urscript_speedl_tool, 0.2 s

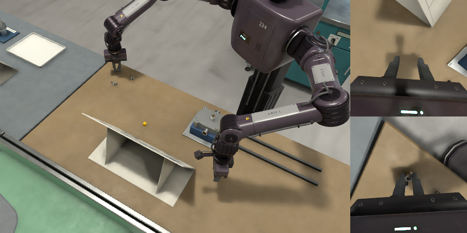R -254 1067 1156, 0 100 1, 98 0 18, 15. L 215 996 511, 0 100 0, 4 -1 100, 40. Base. Camera 1088, 4 78 62, 100 -5 0

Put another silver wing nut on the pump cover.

speedl(in_tool([-0.127, 0.122, -0.091, 0.00, 0.00, -0.78]), a=5) # right
rq_move(255) # right
speedl(in_tool([0.000, 0.000, 0.000, 0.00, 0.00, 0.00]), a=5) # left
rq_move(161) # left
set_base([0.000, 0.000, 0.00])
